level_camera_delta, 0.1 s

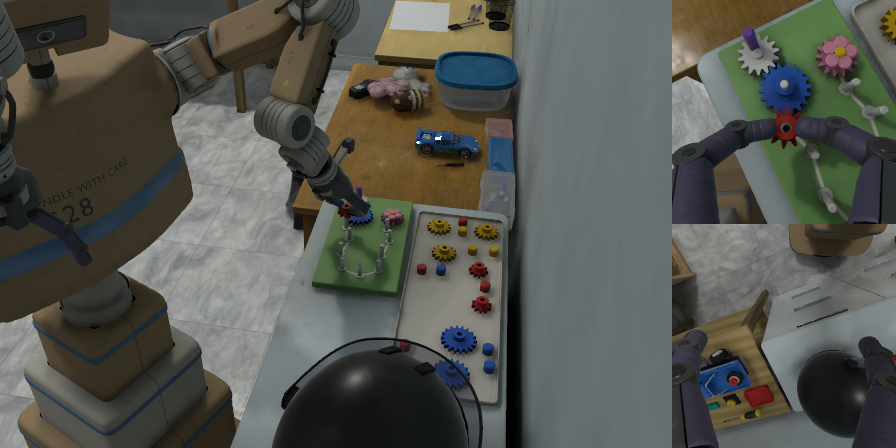R -326 499 546, 0 100 0, 56 0 83, 126, tips 0 -74 146, 0 74 147. L 20 797 1110, 31 85 43, 81 0 -59, 13, tips 0 17 130, 0 -13 131. Base. Camera 856, 0 60 80, 100 0 0

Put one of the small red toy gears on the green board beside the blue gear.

R500500500 L499503500500495500487t500496498i500507496 B500500500
